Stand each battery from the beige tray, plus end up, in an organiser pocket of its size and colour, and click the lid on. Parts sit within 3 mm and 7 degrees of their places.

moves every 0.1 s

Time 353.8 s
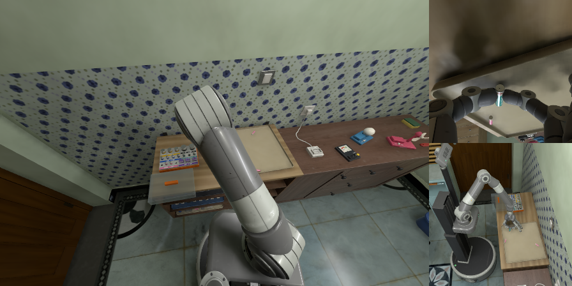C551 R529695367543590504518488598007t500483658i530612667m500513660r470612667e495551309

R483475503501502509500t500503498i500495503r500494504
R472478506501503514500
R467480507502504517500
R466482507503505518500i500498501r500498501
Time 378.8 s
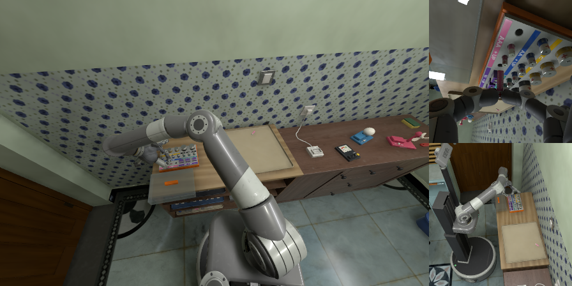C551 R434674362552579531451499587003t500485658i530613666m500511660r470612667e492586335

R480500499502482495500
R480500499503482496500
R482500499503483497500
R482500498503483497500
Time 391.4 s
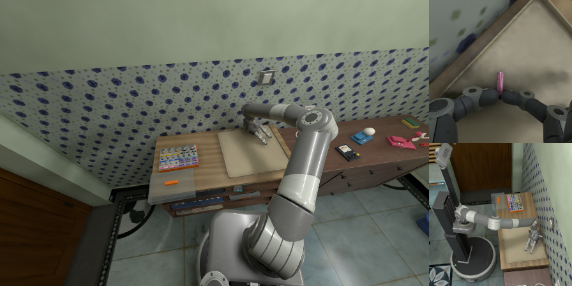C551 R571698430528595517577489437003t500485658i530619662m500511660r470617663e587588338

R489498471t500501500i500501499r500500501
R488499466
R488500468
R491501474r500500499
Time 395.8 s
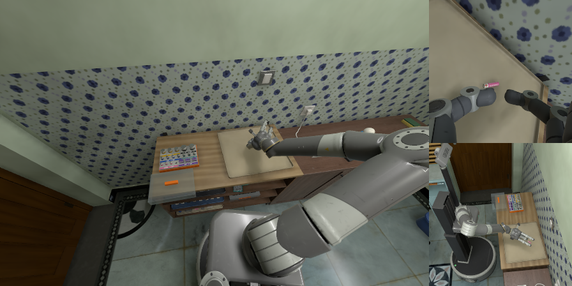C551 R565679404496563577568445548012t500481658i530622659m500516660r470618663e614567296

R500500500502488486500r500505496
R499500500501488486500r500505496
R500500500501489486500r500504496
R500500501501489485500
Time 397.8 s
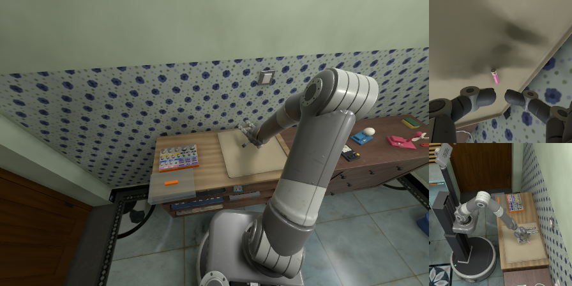C551 R564686409508582557443457570012t500481658i530622659m500516660r470619662e564546317

R498505504492493491500r500503497
R498505504492493492500
R500505503492493492500r500503497
R499505503492494492500r500503497
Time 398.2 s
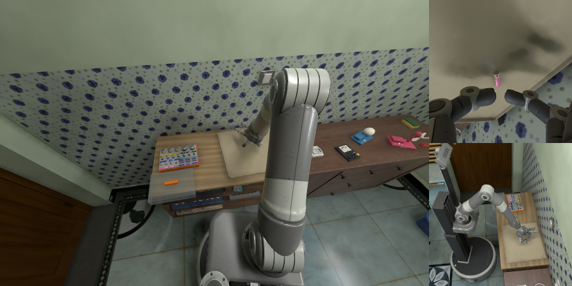C551 R564688410513587548431473567012t500481658i530622659m500516660r470617663e546546322

R499505504492494492500r500503497
R499504504493494492500
R500504503494495494500r500505496
R500503501496497496500r500506495
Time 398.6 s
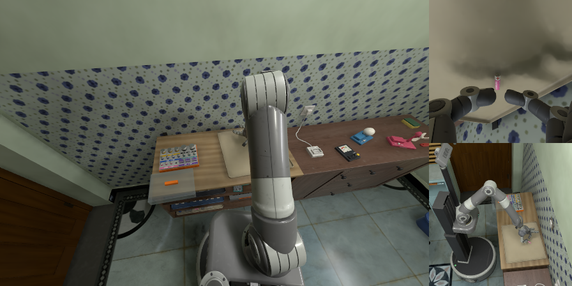C551 R563690412517590541424486563012t500481658i530622659m500516660r470617664e529551326

hold
Rr500505496
Rr500505496
Rr500505496
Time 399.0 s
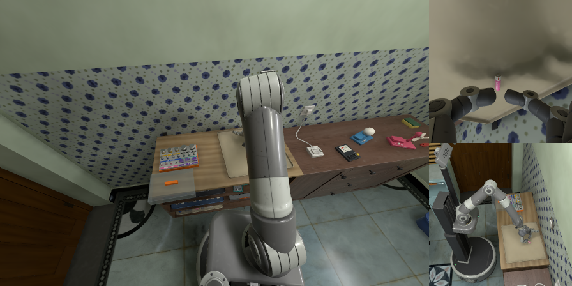C551 R563690412518590540423487563012t500481658i530622659m500516660r470622660e527552326

R500505500r500503497
R500512500
R500515500
R500513500
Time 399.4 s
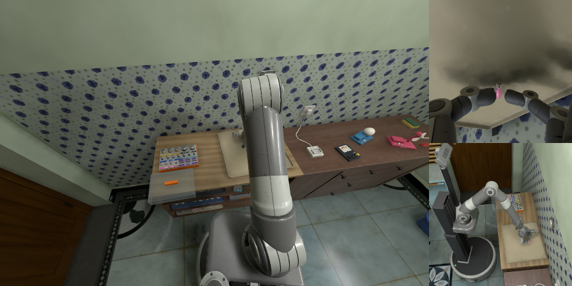C551 R563695412518590540423488563012t500481658i530622659m500516660r470624657e528554328

R500509500500500500500
R500508500
R500506500
hold
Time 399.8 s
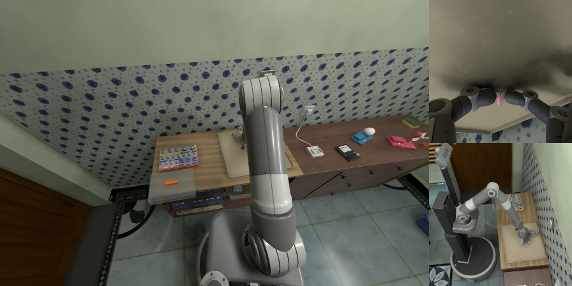C551 R563698412519590540423488563012t500481658i530622659m500516660r470624657e529556331

R500500500
Rt500505500i500502498m500495500
hold
Rm500495500
Rt500504500i500503497m500495500
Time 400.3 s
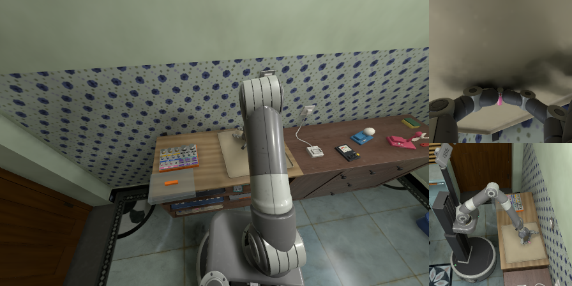C551 R563698412518590540423488563004t500485658i530621660m500512660r470624657e529556331

Rt500499500m500498499
Rt500500499i500502499m500498498r500497503
Ri500500499r500494505
Rt500502499i500499500m500497499
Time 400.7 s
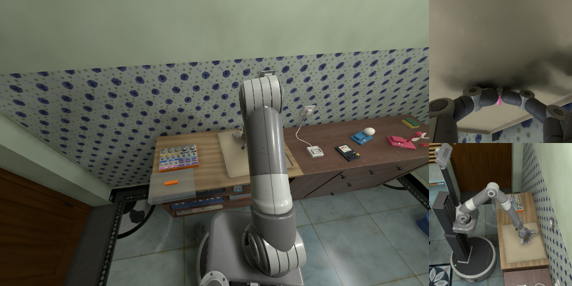C551 R563698412518590540423488563003t500485658i530621660m500511660r470622659e530556331

Ri500496503
Rr500497502
hold
Ri500497502r500498502
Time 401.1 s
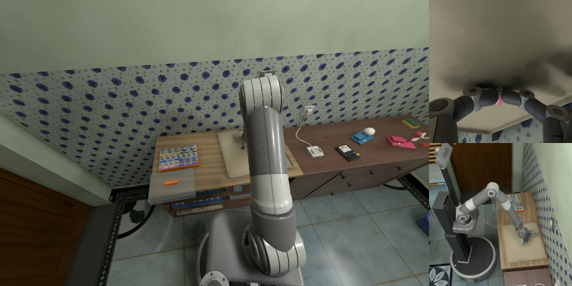C551 R563698412518590540423488563003t500485658i530617663m500511660r470616663e530556331

R500499500i500497502r500498502
R500495500i500497502r500497502
R500483500r500498501
R500471497498499501500i500498501r500498501
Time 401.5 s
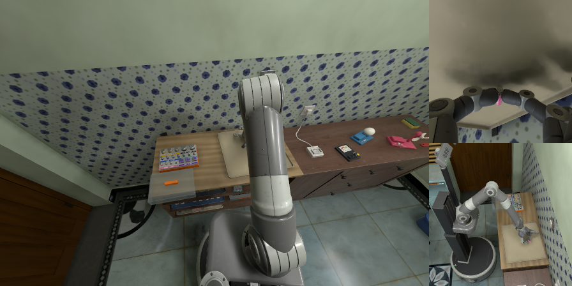C551 R563693412518590540423488563003t500485658i530614665m500511661r470614666e528554329

R501467490493495504500i500499501
R501470483488491506500
R503476480486490506500
R501481479485490506500
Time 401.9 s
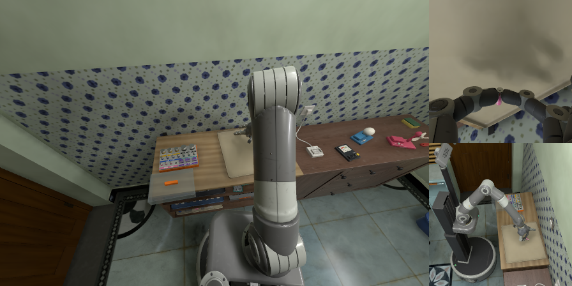C551 R563681404507596526416491554003t500485658i530614666m500511661r470613666e532546321

R501483479484490506500
R501484480484490506500
R501484479484490505500
R500485479484490504500
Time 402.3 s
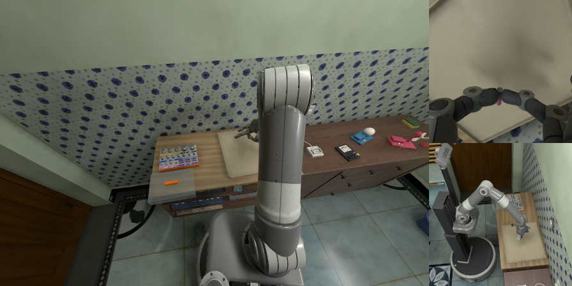C551 R563675395498600506410495543003t500485658i530613666m500511661r470613666e536544319

R500485480484490504500e502505507
R500487481484491503500
R500490485487494502500
R500493490491496502500
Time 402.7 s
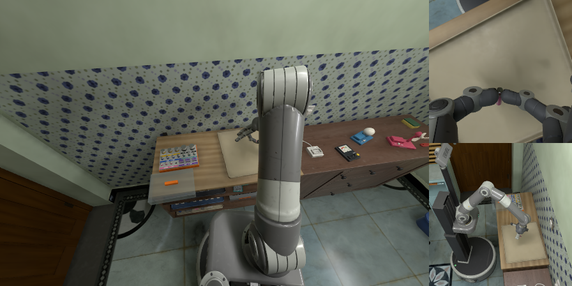C551 R563668386494598483405499532003t500485658i530613666m500511661r470613666e537546321

R501496495
hold
hold
hold
hold
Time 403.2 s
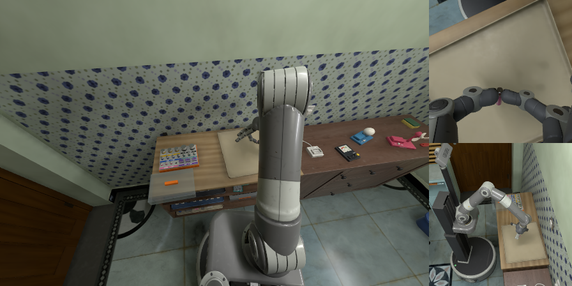C551 R563668386493598481405499530003t500485658i530613666m500511661r470613666e538546322

B500500502
B498500508
B496500518
B493500531
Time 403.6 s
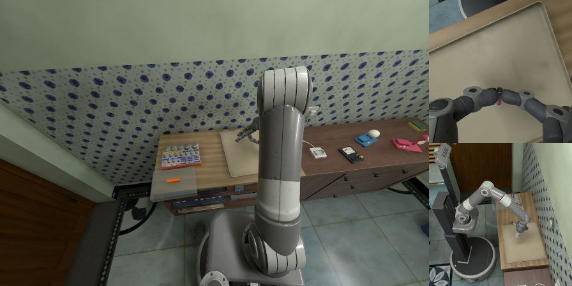C551 R563668386493598481405499531003t500485658i530613666m500511661r470613666e538546322

R498500500 B490500543
B488499552
B487499560
R499499500 B485499566
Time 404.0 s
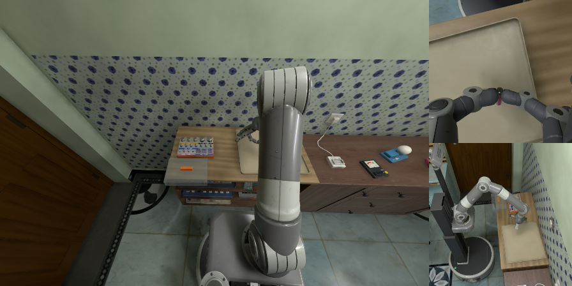C551 R563668386493598481405499531003t500485658i530613666m500511661r470613666e540546323

B483499572
B483499575
B483499576
B483499574
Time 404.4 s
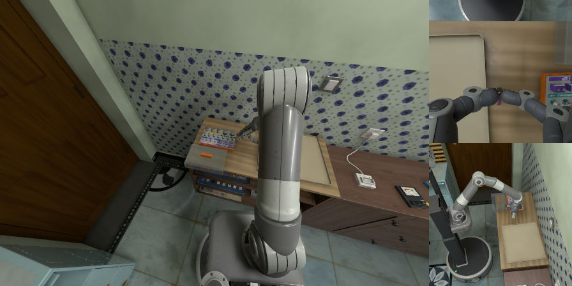C551 R563668386493598481405499530003t500485658i530613666m500511661r470613666e540546323

B484499571
B485499566
B486499559
B488499550
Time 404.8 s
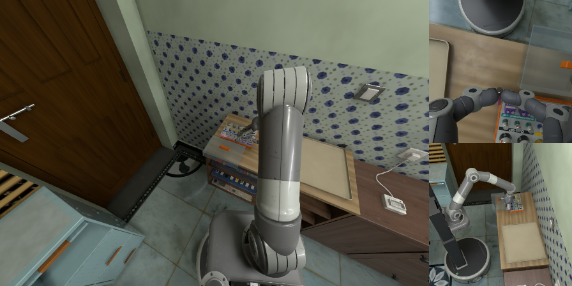C551 R563668386493598481405499530003t500485658i530613666m500511661r470613666e539546323

R501500500500500500500 B491499540
B493500529
R502501500 B496500517
B501500507
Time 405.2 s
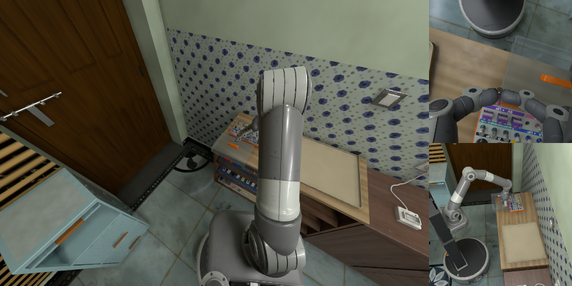C551 R563668386494598481405500530003t500485658i530613666m500511661r470613666e537546322

B512500507
B528500514
B541501522
B548501526
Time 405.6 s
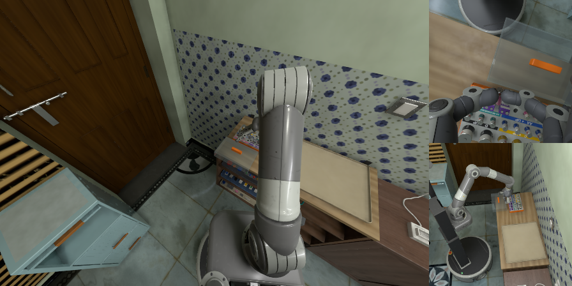C551 R563668386493598481405499530003t500485658i530613666m500511661r470613666e538546319

B547501525
B538501520
R500499499 B523500513
hold
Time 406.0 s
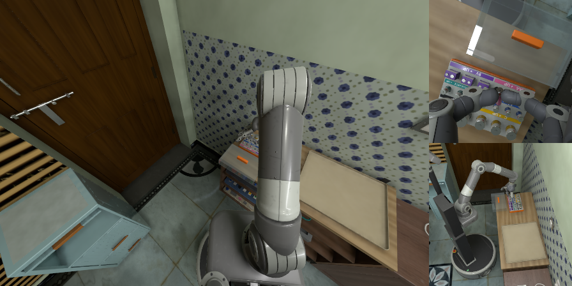C551 R563668385493598480405500530003t500485658i530613666m500511661r470613666e538547321

R501498497
hold
hold
hold
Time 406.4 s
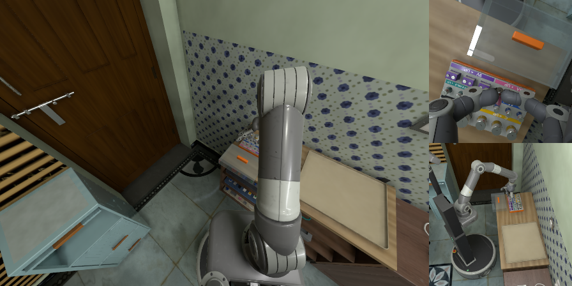C551 R563668386493598481405500530003t500485658i530613666m500511661r470613666e538546322

hold
R501500501496500501500
R501502503492500503500
R502505505489500504500
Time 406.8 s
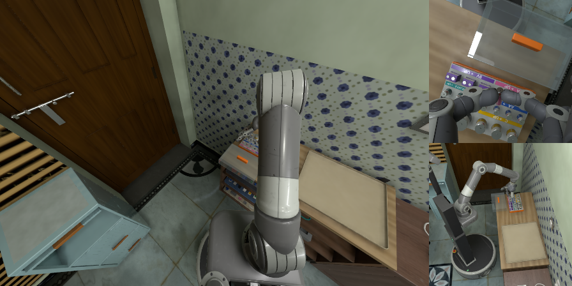C551 R563669386491596473405499530003t500485658i530613666m500511661r470613666e539549325

R503506504486500505500
R503507505485501505500
R503508506484501505500
R503508505484500505500
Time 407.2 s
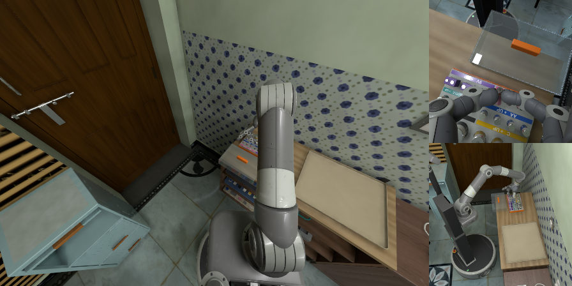C551 R564671388484586452405499531003t500485658i530613666m500511661r470613666e544564338

R503508504484500505500
R503510504485500505500
R502513504487500505500
R501515502492500503500
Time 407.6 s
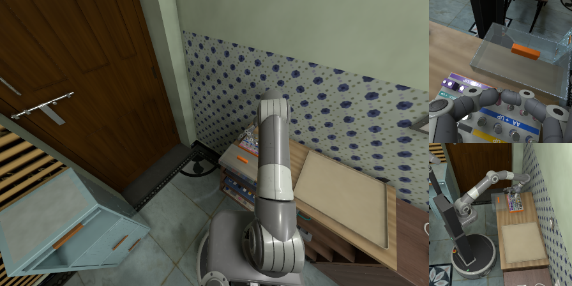C551 R565676389478573435405499531003t500485658i530613666m500511661r470613666e551583348

R500516500
R500510499499500500500
hold
hold
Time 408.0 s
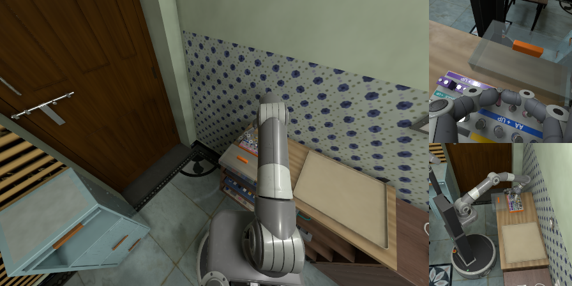C551 R566679389478572434405500531003t500485658i530613666m500511661r470613666e552588350

hold
R500504500500496500500
R500508500500491500500m500498499r500501500
R499509500500490500500i500501499r500501499
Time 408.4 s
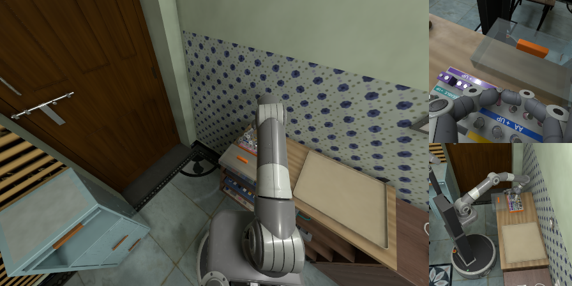C551 R566681389484572433403499523003t500485658i530613666m500511661r470614666e551589350

R499507500500492500500i500502499r500501499
R500505500r500502499
R501504500499499500500i500502499r500502498
R501502499495500501500i500501499
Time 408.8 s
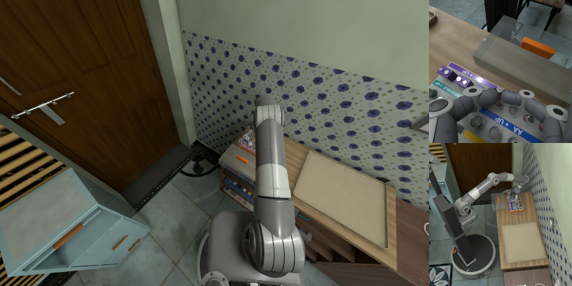C551 R566683389487572431402499518003t500485658i530616664m500511661r470617664e550592351

R500501500491500502500r500503497
R500502502491500502500
R500504503494500501500i500501499
R501502502502500499500e504498500
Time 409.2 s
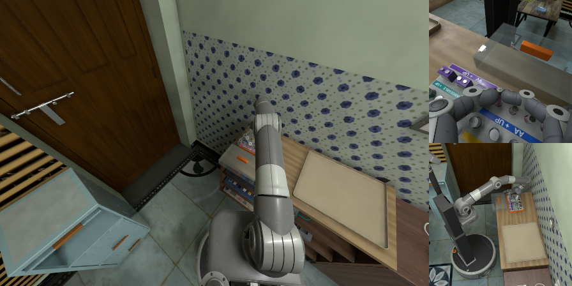C551 R566685390486563424402499518003t500485658i530617663m500511661r470615665e553604354

R501500502509500498500i500501499e501471494
R500498502513500498500
R500499503515500498500
R500499504517500497500
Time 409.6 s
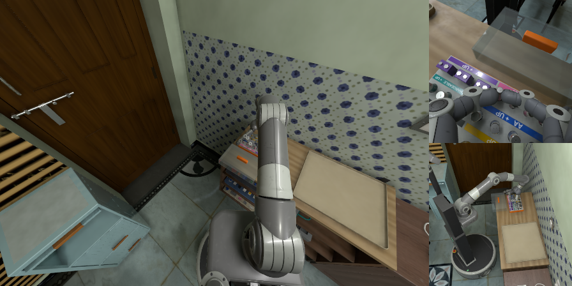C551 R566685391488577438402499517003t500485658i530617663m500511661r470615665e552589350

R500499503518501497500
R500499503517501497500
R501499503517500497500
R500500502517500497500
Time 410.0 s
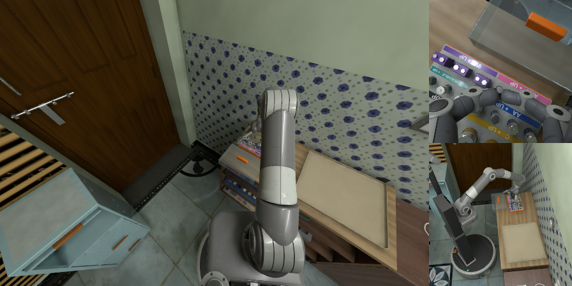C551 R566685393492591459402499518003t500485658i530617663m500511661r470615665e550571342

R500500500516500497500
R500501499515499497500
R500502499514499497500
R500501499512500498500e494481485
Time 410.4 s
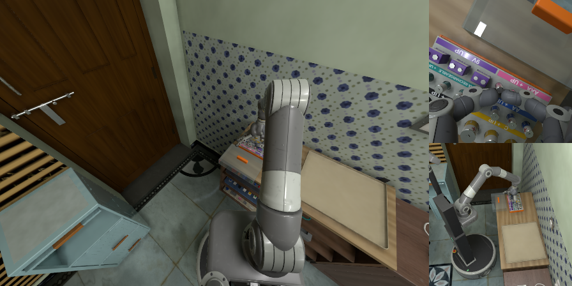C551 R566686393496598480402499518003t500485658i530617663m500511661r470615665e548558333

hold
hold
hold
R501500500
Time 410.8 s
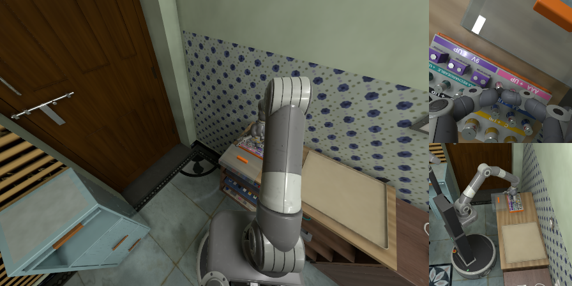C551 R566686393496598483402499518003t500485658i530617663m500511661r470615665e547556331

Rt500501499m500499499r500503497
Rt500501500m500499500r500501500
Rt500498500m500501500
Rt500497500m500503500r500501499
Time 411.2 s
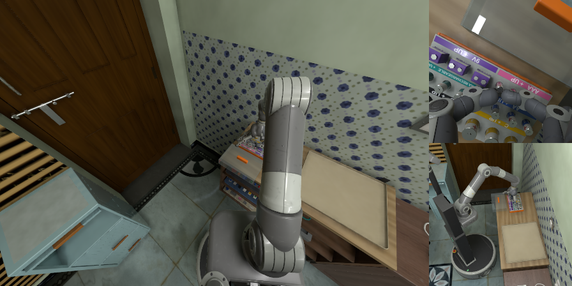C551 R566686393496598483402499518004t500484658i530617663m500512661r470614665e547556331

Rt500495500m500506500
Rt500497500i500504497r500505496
Ri500505496r500507494
Ri500506496r500508494
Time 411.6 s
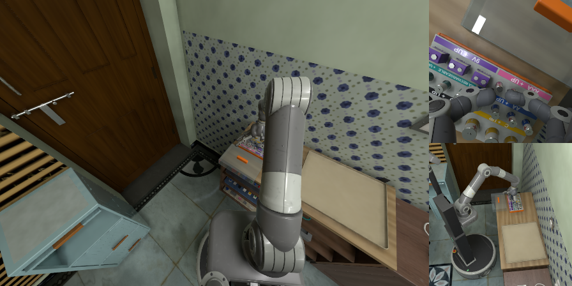C551 R566686393496598483402499518012t500481658i530620661m500517661r470618662e547556331

R500495500i500504497m500500499r500506495
R499485499500499500500
R497480496501495500500i500501499
R491483491502489500500
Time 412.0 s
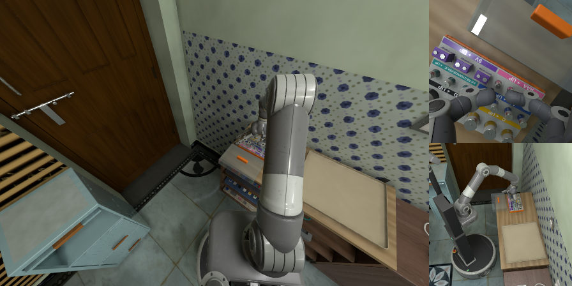C551 R565680392497599484401499512013t500481658i530624658m500517660r470624657e546553328

R487488487502485499500t500495500m500505500
R486493486502483499500i500503497
R486496485502482500500
R488497485503482500500m500502500
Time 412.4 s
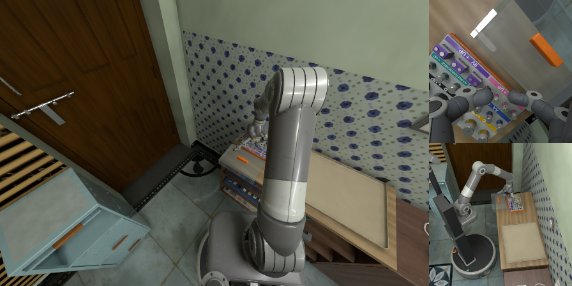C551 R560677386501599488401500486022t500477658i530622659m500521660r470624657e544546321

R487498485503483501500
R486498484502483501500
R486498485502482501500
R487499486502482501500
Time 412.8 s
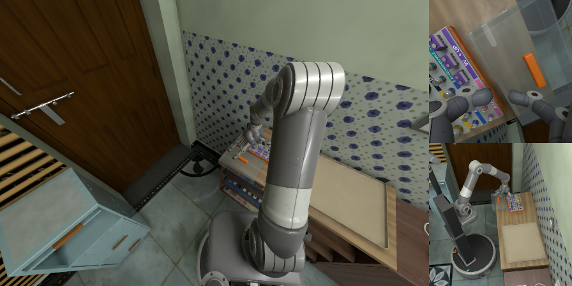C551 R553676379503600492409499459022t500476658i530622659m500522660r470624657e543540314

R487499485502483501500
R487500485502483501500
R487500485503483502500
R487501485502483502500
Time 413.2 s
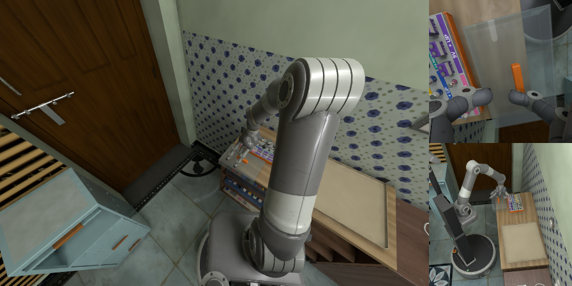C551 R548676373503600497421500439022t500476658i530622659m500522660r470624657e544536307

R487500486502483502500
R487500487502483502500
R490503488501486502500
R494509492501491501500
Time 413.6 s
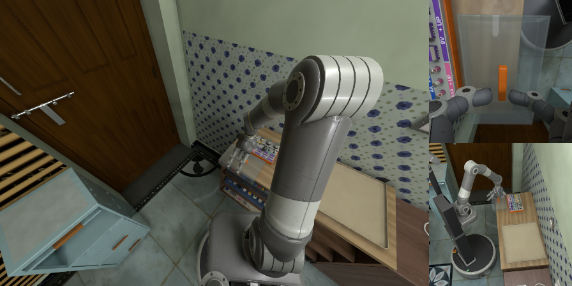C551 R543677367500600500439500420023t500476658i530622659m500522660r470624657e544534303

R497510496500495501500
R499506499
hold
hold
hold
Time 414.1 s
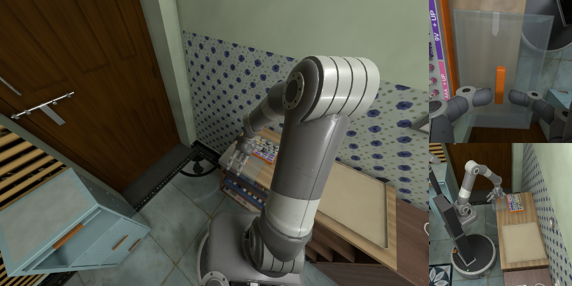C551 R542680367500600500442500419023t500476658i530622659m500522660r470624657e545534304

hold
hold
hold
R501500500
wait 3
R499507500
R498514499
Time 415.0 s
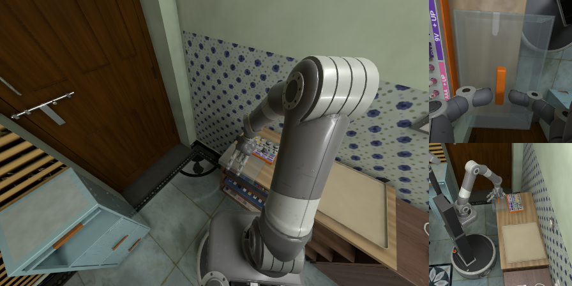C551 R542681367500600500442500419023t500476658i530622659m500522660r470624657e545535305

R499515500500501500500
R500512500
R500510500e496504507
R500509500
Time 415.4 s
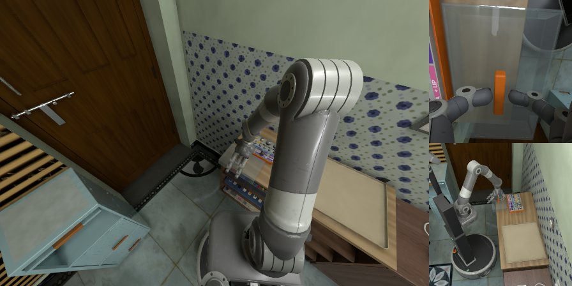C551 R542687367500600500441499419023t500476658i530622659m500522660r470624657e544537309

R499505500
hold
hold
Rt500505500i500502498m500496500
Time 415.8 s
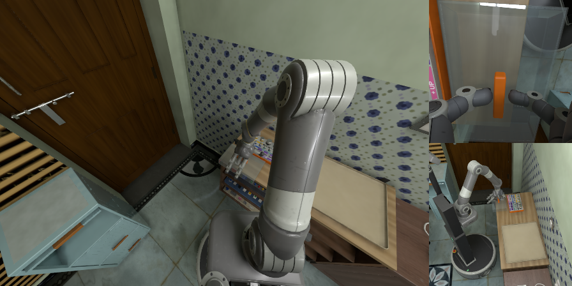C551 R542688367500600500441500419023t500476658i530622659m500522660r470624657e544538310

Rt500506500m500495500
Rm500495500
Rt500499500i500503497m500495500
Rt500499500m500499500
